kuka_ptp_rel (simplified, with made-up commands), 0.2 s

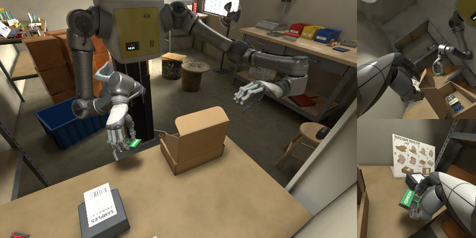R joints 7 17 -30 129 -26 -100 80, 534 -236 129, 37 12 -92, 64 -75 17, 47, tips 13 17 134, 25 80 135, 6 81 135, -11 81 131. L joints 53 42 -26 60 139 -89 -78, 676 171 253, -13 -73 -67, 12 66 -75, 55, tips 13 -15 134, 25 -87 135, 6 -86 135, -12 -88 131. Torso joints 785. Base. Camera 1011 -331 618, -65 43 -63, 53 85 3

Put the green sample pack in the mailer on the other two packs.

R: PTP_REL {A1 0.32, A2 1.30, A3 -3.16, A4 1.45, A5 2.17, A6 1.98, A7 -3.72}
R: GRIP(32.8)
L: PTP_REL {A1 0.03, A2 0.03, A3 0.01, A4 0.02, A5 0.02, A6 0.00, A7 0.05}
L: GRIP(55.4)
